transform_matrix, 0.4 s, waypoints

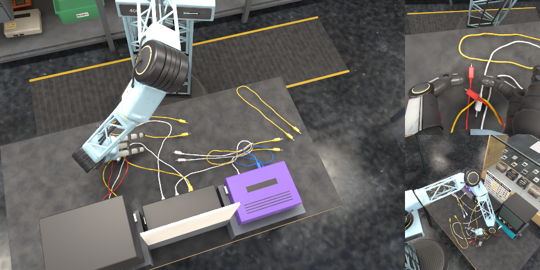R 541 -159 24, -54 11 -84, -3 99 15, 28, tips 0 -27 158, 30 125 157, 0 25 160, -30 122 160. Base. Camera 1095 138 1374, -41 5 -91, 0 100 6
matrix: -0.843 -0.030 -0.537 0.541 -0.104 0.989 0.109 -0.159 0.527 0.148 -0.837 0.024; gripper: 0.028; thumb: 0.000 -0.027 0.158; index: 0.030 0.125 0.157; middle: 0.000 0.025 0.160; ring: -0.030 0.122 0.160
base: 0.000 0.000 0.000

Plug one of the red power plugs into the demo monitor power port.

matrix: -0.659 -0.036 -0.751 0.544 -0.140 0.987 0.075 -0.158 0.739 0.154 -0.656 0.019; gripper: 0.029; middle: 0.000 0.024 0.160; ring: -0.030 0.126 0.156
